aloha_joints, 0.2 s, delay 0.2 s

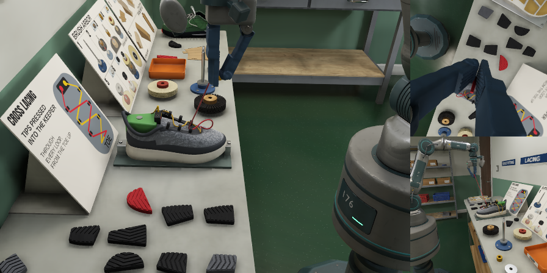R joints 3 18 77 7 83 99, 583 0 1180, 5 12 -99, 97 -23 2, 2. Torso joints 118. Base. Camera 849 650 1502, -29 -79 -54, -94 34 2
[0.058, 0.315, 1.335, 0.128, 1.452, 1.727, 0.03, 0.118, 0.000, 0.000, 0.000]

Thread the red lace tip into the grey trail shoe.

[0.024, 0.232, 1.368, 0.133, 1.526, 1.591, 0.00, 0.118, 0.000, 0.000, 0.000]
